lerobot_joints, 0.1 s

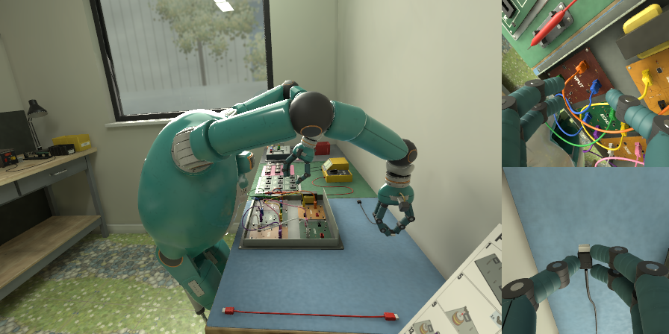R joints 121 50 -121 73 -53 58 33, 598 -192 72, 0 10 -100, -100 4 0, 9, tips 0 -14 145, 12 13 146, -12 12 147. L joints 125 59 -106 117 -54 76 31, 328 137 127, -41 8 -91, 71 -60 -37, 42, tips 0 30 146, 12 -29 146, -12 -29 147. Torso joints 436. Base. Camera 305 -937 501, -13 95 -28, 99 11 -8
{"right_j1.pos": 121.1, "right_j2.pos": 50.4, "right_j3.pos": -120.6, "right_j4.pos": 73.0, "right_j5.pos": -52.5, "right_j6.pos": 58.5, "right_j7.pos": 33.3, "right_grip.pos": 7, "right_thumb_x.pos": 0.0, "right_thumb_y.pos": -13.9, "right_thumb_z.pos": 145.3, "right_index_x.pos": 11.5, "right_index_y.pos": 12.9, "right_index_z.pos": 146.5, "right_middle_x.pos": -11.5, "right_middle_y.pos": 12.4, "right_middle_z.pos": 146.7, "left_j1.pos": 124.8, "left_j2.pos": 58.9, "left_j3.pos": -106.0, "left_j4.pos": 116.5, "left_j5.pos": -54.0, "left_j6.pos": 76.1, "left_j7.pos": 30.6, "left_grip.pos": 33, "left_thumb_x.pos": 0.0, "left_thumb_y.pos": 30.0, "left_thumb_z.pos": 145.5, "left_index_x.pos": 11.5, "left_index_y.pos": -28.9, "left_index_z.pos": 146.3, "left_middle_x.pos": -11.5, "left_middle_y.pos": -29.0, "left_middle_z.pos": 146.8, "t1.pos": 436.0, "forward.pos": 0.0, "left.pos": 0.0, "turn_left.pos": 0.0}

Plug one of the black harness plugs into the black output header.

{"right_j1.pos": 126.3, "right_j2.pos": 51.1, "right_j3.pos": -119.1, "right_j4.pos": 77.9, "right_j5.pos": -48.4, "right_j6.pos": 56.6, "right_j7.pos": 45.2, "right_grip.pos": 0, "right_thumb_x.pos": 0.0, "right_thumb_y.pos": -5.5, "right_thumb_z.pos": 142.0, "right_index_x.pos": 11.5, "right_index_y.pos": 6.9, "right_index_z.pos": 144.5, "right_middle_x.pos": -11.5, "right_middle_y.pos": 3.8, "right_middle_z.pos": 143.6, "left_j1.pos": 125.7, "left_j2.pos": 65.4, "left_j3.pos": -106.0, "left_j4.pos": 118.2, "left_j5.pos": -51.6, "left_j6.pos": 71.2, "left_j7.pos": 40.8, "left_grip.pos": 33, "left_thumb_x.pos": 0.0, "left_thumb_y.pos": 30.2, "left_thumb_z.pos": 145.5, "left_index_x.pos": 11.5, "left_index_y.pos": -28.6, "left_index_z.pos": 146.2, "left_middle_x.pos": -11.5, "left_middle_y.pos": -29.3, "left_middle_z.pos": 146.7, "t1.pos": 436.9, "forward.pos": 0.2, "left.pos": 0.0, "turn_left.pos": 0.0}
